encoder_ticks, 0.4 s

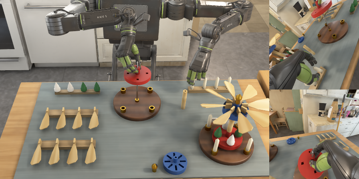R joints 102 15 -82 113 56 -98 136, 473 52 205, 31 45 -84, 85 -53 3, 12, tips 15 33 124, 24 60 125, 6 60 125, -10 43 56, -22 42 51. L joints 85 91 -80 133 81 -58 20, 374 303 81, 0 0 -100, -91 42 0, 32, tips 15 -24 124, 23 -70 125, 6 -71 125, -10 -40 66, -21 -39 59. Torso joints 361. Base. Camera 1512 104 1008, -75 -4 -66, -6 100 0
3211,2222,1111,3332,2680,934,3594,12,15,33,124,24,60,125,6,60,125,-10,43,56,-22,42,51,3014,3088,1132,3559,2973,1388,2274,32,15,-24,124,23,-70,125,6,-71,125,-10,-40,66,-21,-39,59,361,0,0,2048

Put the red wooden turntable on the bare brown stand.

3130,2224,1024,3366,2573,968,3657,0,16,46,120,22,52,123,6,54,122,-11,43,55,-22,42,51,3005,3090,1125,3558,2966,1402,2272,32,15,-24,125,23,-70,125,6,-71,125,-10,-40,66,-21,-40,59,362,0,0,2048
